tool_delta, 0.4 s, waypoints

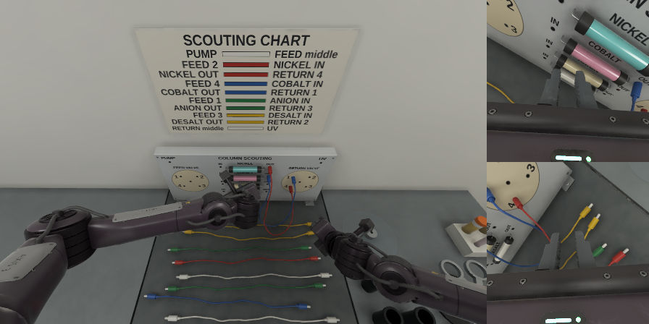R 236 637 292, -1 74 67, 68 50 -53, 19. L -24 597 410, -13 65 75, 90 -24 37, 19. Base. Head 0 48. Camera 779, 0 75 67, 100 0 0

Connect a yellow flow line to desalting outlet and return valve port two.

R470538487454521516500 L490423531530509484500 B501500500 E501500
